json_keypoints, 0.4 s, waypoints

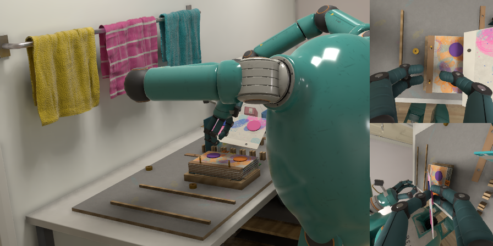R 455 -37 198, -28 75 -60, 36 -50 -79, 0, tips 0 -7 144, 12 6 146, -12 7 146. L 334 125 151, 31 13 -94, 34 -94 -1, 27, tips 0 23 130, 12 -21 131, -12 -21 131. Base. Camera -927 1153 655, 78 -57 -26, -60 -80 -7
{"right": {"points": [488.3, -127.9, 269.5, 451.7, -32.5, 205.8, 458.8, -42.4, 190.0], "thumb": [0.0, -6.6, 144.3], "index": [11.5, 6.3, 146.0], "middle": [-11.5, 6.6, 145.7]}, "left": {"points": [296.1, 109.5, 264.0, 341.6, 102.6, 150.7, 325.5, 146.7, 151.3], "thumb": [0.0, 22.7, 129.8], "index": [11.5, -21.4, 130.9], "middle": [-11.5, -21.4, 130.8]}, "base": [0.0, 0.0, 0.000]}

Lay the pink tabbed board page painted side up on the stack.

{"right": {"points": [484.3, -81.9, 220.8, 446.7, 20.7, 170.2, 449.7, 11.2, 152.8], "thumb": [0.0, 15.4, 131.3], "index": [11.5, -11.7, 137.0], "middle": [-11.5, -10.2, 136.9]}, "left": {"points": [295.8, 108.9, 263.9, 341.3, 101.9, 150.6, 325.2, 146.2, 151.2], "thumb": [0.0, 23.2, 129.8], "index": [11.5, -21.5, 130.9], "middle": [-11.5, -21.5, 130.7]}, "base": [-0.1, -0.2, 0.000]}
